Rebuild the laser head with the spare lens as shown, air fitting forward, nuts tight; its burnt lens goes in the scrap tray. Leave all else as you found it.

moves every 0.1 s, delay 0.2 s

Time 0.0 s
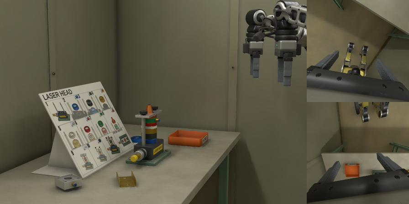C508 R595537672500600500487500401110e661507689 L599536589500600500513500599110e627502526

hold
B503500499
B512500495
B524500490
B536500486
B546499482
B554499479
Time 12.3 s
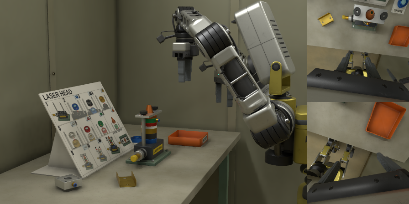C508 R568565676500600500480500598110e604538732 L525538626500600500547500588045e539504559

L480513511500535500500e484514512
L480512509500539500500e484515511
L480511508500544501500e485516510
L481510507500548501500e485516509
L482509504500550500500e486516507
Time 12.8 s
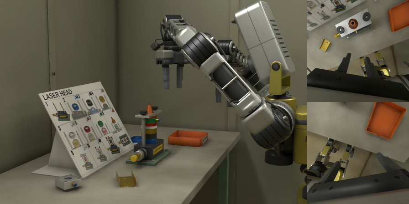C508 R568565676500600500480500598110e604538732 L514545633500600500592500540041e529512566

L483508502500552500500e488515505
L484507501500553500500e490514504
L485506500500553500500e491513504
L485506500500553500500e495507503
L485506499500553500500e497505502
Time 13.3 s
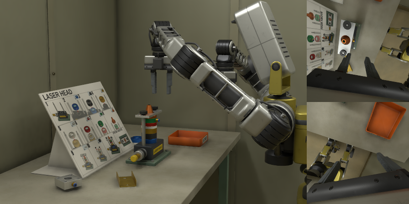C508 R568565676500600500480500598110e604538732 L505550634500600500585500448041e523520570

L486506499500553500500e495507503
L486506500500553500500e495509503
L486506500500553500500e498504503
L486506499501553500500e498505502
L487505498501551500500e496507501
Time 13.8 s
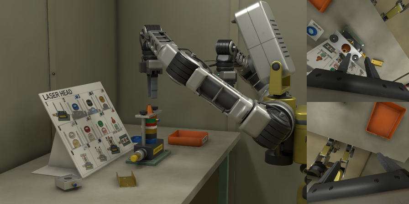C508 R568565676500600500480500598110e604538732 L498553634500600500513499401041e521523571

L488504497500547501500e495508501
L491503498500536501500e496506501
L495502498500523500500e498504500
L498501499500512500500
L499500500
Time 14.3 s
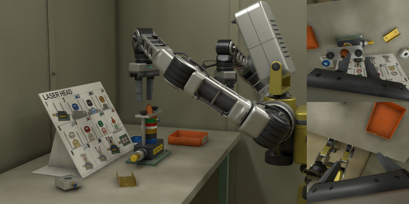C508 R568565676500600500480500598110e604538732 L491555633500600500430500429041e519527572

hold
hold
L500504500
L500508500
L500514500
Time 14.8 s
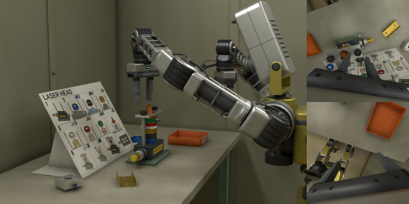C508 R568565676500600500480500598110e604538732 L490555633500600500425500434041e519527573

L501519500
L501519500
L500516500
L500511500
L500507500
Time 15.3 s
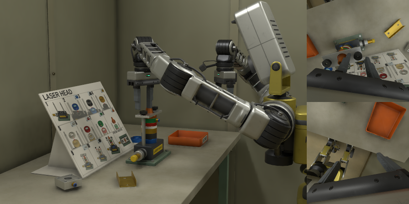C508 R568565676500600500480500598110e604538732 L491563633500600500425500433041e516531570

L500503500
L500501500
hold
hold
L500500500500500500460
L500500500500496500460
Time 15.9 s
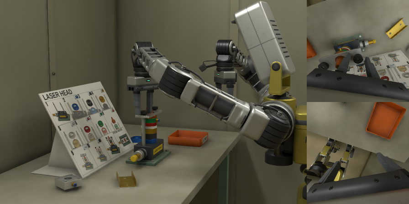C508 R568565676500600500480500598110e604538732 L491567633500600500425500433041e515532569

L500500500500477500473e503494499
L500500500500456500500
L500500500500446500500
L500500500500444500500e504493499
L500500500500444500500
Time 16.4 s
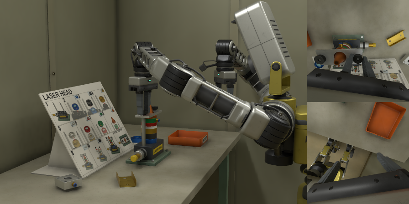C508 R568565676500600500480500598110e604538732 L491567633500600500451500413026e516531568

L500500500500444500500e505492500
L500500500500444500500
L500500500500444500500
L500500500500444500500e505491500
L500500500500444500500
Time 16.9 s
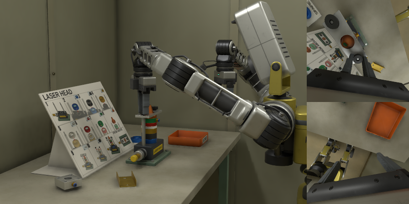C508 R568565676500600500480500598110e604538732 L491567633500600500560500420026e519527568

L500500500500445500500
L500500500500445500500e507491501
L500500500500444500500
L500500500500444500500
L500500500500444500500e507491503
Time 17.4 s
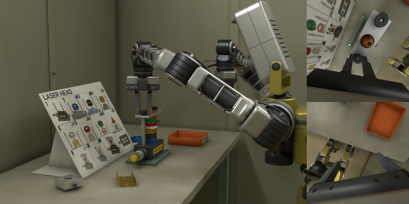C508 R568565676500600500480500598110e604538732 L491567633500600500600500500026e521523569

L500500500500444500500
L500500500500444500500e508490504
L500499500500445500500
L500499500500444500500e502498501
L500499500500444500500e497503500
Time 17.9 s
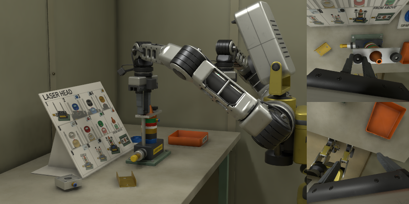C508 R568565676500600500480500598110e604538732 L491566633500600500540500591026e526517570

L500499500500444500500
L500499500500444500500e500499501
L500499500500444500500
L500499500500444500500e499501500
L500499500500444500500
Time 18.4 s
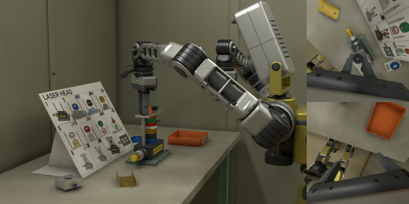C508 R568565676500600500480500598110e604538732 L491566633500600500450500587026e525518570

L500499500500448500500
L500499500500468500500
L500499500500488500500
hold
hold
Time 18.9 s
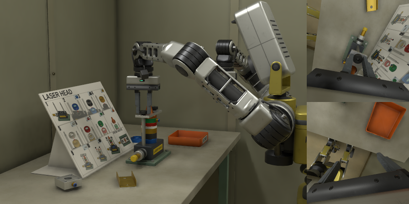C508 R568565676500600500480500598110e604538732 L491566633500600500401500515026e526517570

L500499500500501500510
hold
L500500500
hold
L500501500500503500500
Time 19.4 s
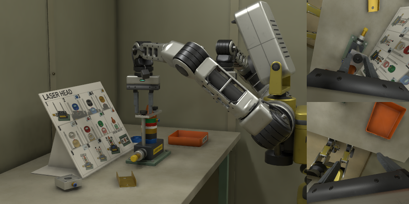C508 R568565676500600500480500598110e604538732 L491566633500600500401500513036e526517571

L500500500500523500500e498502500
L500500500500544500500
L500500500500554500500e493507498
L500501500500555500500
L500500500500556500500
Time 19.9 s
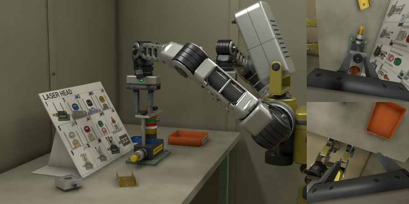C508 R568565676500600500480500598110e604538732 L491566633500600500411500545036e525518570

L500500500499556500500e494508499
L500500500499555500500
L500500500500555500500
L500500499500556500500e495507498
L500500500500556500500
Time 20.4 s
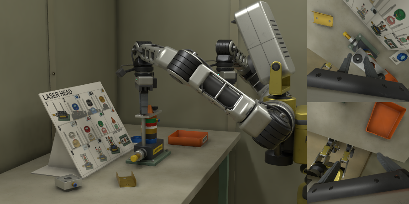C508 R568565676500600500480500598110e604538732 L491566633500600500494500600036e521522569

L500500500500556500500
L500501500500556500500e495507499
L500500500499556500500
L500500500499555500500e497505501
L500501500500555500500
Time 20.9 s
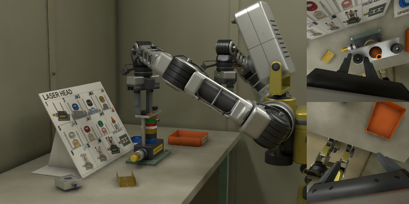C508 R568565676500600500480500598110e604538732 L491566633500600501583500556036e518527568

L500500500500556500500
L500500500500556500500e497506501
L500500500500556500500
L500500500500556500500
L500500500500555500500e498505501
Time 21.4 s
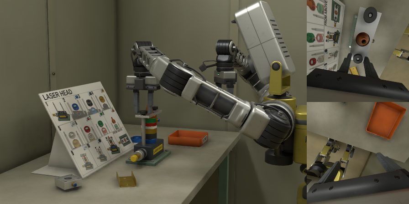C508 R568565676500600500480500598110e604538732 L491566633500600500590500456036e516531568

L500500500500555500500
L500499500500556500500
L500500500500556500500e498504501
L500501500500556500500e501496499
L500500500500556500500
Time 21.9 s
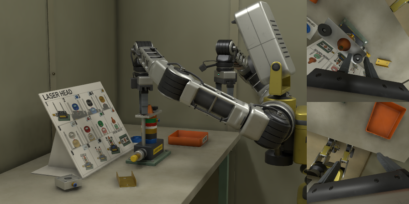C508 R568565676500600500480500598110e604538732 L491566633500600500508500400036e515534569

L500500500500552500500e500501500
L500501501500532500500
L500499500500512500500
hold
hold
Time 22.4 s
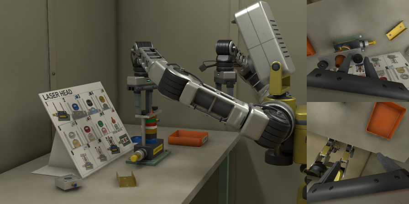C508 R568565676500600500480500598110e604538732 L491566633500600500427500432036e515534569

L500501500500499501463
L500500500500496501500
L500500500500477500500
L500500500500456500500e502495499
L500500500500446500500
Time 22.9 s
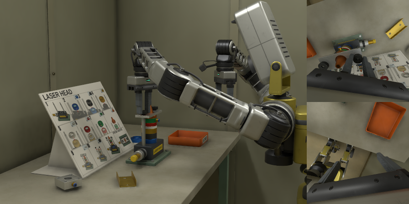C508 R568565676500600500480500598110e604538732 L491566633500600500430500429026e515534569

L500500500500444500500
L500500500500444500500e504493499
L500500500500444500500
L500500500500444500500
L500500500500444500500e504493499
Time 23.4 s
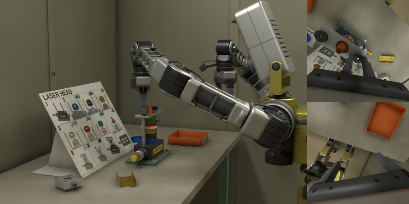C508 R568565676500600500480500598110e604538732 L491566633500600500512500401026e516531569

L500500500500444500500
L500500500500444500500
L500500500500444500500e505492500
L500500500500444500500
L500500500500444500500
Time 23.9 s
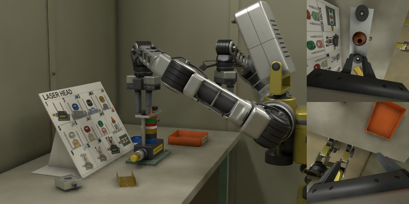C508 R568565676500600500480500598110e604538732 L491566633500600500595500470026e518527569

L500500500500445500500e506491501
L500500500500445500500
L500500500500444500500
L500500500500444500500e506491502
L500501500500444500500
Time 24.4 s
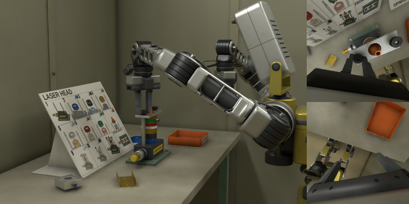C508 R568565676500600500480500598110e604538732 L491566633500600500581500559026e521524569

L500501500500444500500
L500501500500444500500e507491503
L500501500500444500500
L500501500500444500500
L500501500500444500500
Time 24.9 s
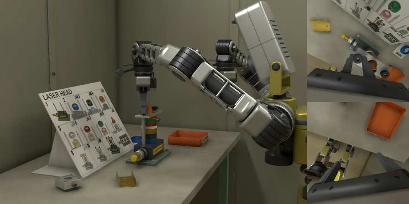C508 R568565676500600500480500598110e604538732 L491566633500600500489500599026e524519569

L500501500500444500500e499501500
L500501500500445500500
L500501500500448500500
L500501500500467500500
hold
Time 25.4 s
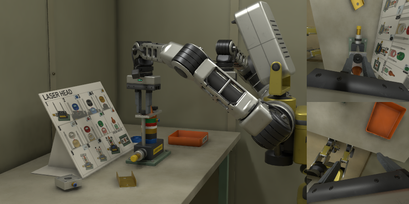C508 R568565676500600500480500598110e604538732 L491566633500600500409500541026e526517570

hold
L500501500500500500500
hold
L500501500500501500510
hold
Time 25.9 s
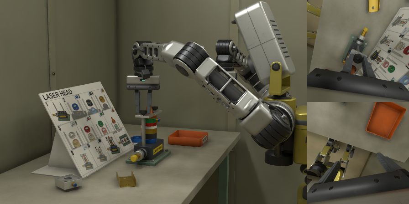C508 R568565676500600500480500598110e604538732 L491566633500600500401500512026e526517571

hold
hold
L500500500500504500500
L500500500500523500500
L500500500500544500500e494506497
